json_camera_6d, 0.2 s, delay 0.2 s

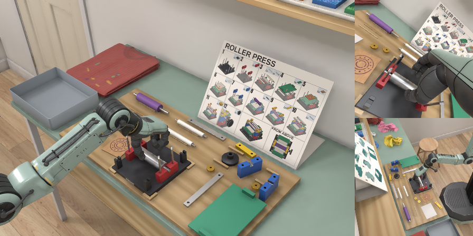R -86 99 1272, 3 77 64, 69 -48 54, 44, tips 20 25 148, 30 88 150, 8 88 150, -13 49 79. Base. Camera 965, -4 -78 -62
{"arm": {"position": [-0.086, 0.099, 1.272], "rotation": [-0.723, -0.423, 0.547, 0.690, -0.479, 0.542], "gripper": 0.044, "thumb": [0.020, 0.025, 0.148], "index": [0.030, 0.088, 0.150], "middle": [0.008, 0.088, 0.150], "ring": [-0.013, 0.049, 0.079]}, "base": [0.000, 0.000, 0.000]}

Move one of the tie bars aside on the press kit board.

{"arm": {"position": [-0.057, 0.065, 1.282], "rotation": [-0.723, -0.422, 0.546, 0.689, -0.493, 0.531], "gripper": 0.021, "thumb": [0.020, 0.038, 0.149], "index": [0.030, 0.076, 0.150], "middle": [0.008, 0.077, 0.150], "ring": [-0.013, 0.049, 0.080]}, "base": [0.000, 0.000, -0.001]}
